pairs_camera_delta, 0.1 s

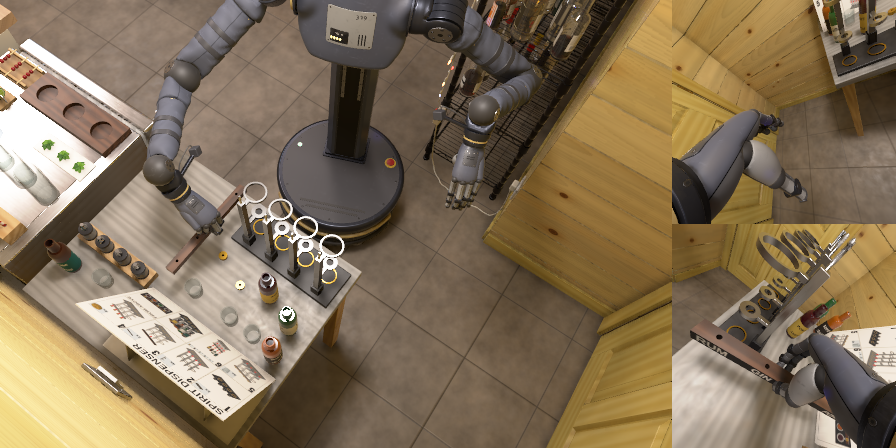R -333 0 1462, -5 42 91, 82 54 -20, 17, tips 15 30 124, 23 62 126, 6 62 125, -10 41 57, -20 38 54. L 309 -102 1455, -4 42 91, 21 -88 42, 96, tips 15 12 123, 21 -106 124, 4 -106 125, -13 -107 122, -28 -104 102. Base. Camera 1463, 4 -42 -91

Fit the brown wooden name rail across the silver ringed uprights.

R: position x=+1 y=-3 z=-7 grip=-15 thumb thumb_x=+9 thumb_y=+53 thumb_z=-36 index index_x=-5 index_y=-31 index_z=-15 middle middle_x=-1 middle_y=-27 middle_z=-16 ring ring_x=-1 ring_y=+0 ring_z=+0 little little_x=+1 little_y=+0 little_z=+0 | L: position x=+0 y=-3 z=-7 | base forward=+0 left=+0 turn_left=+0.0
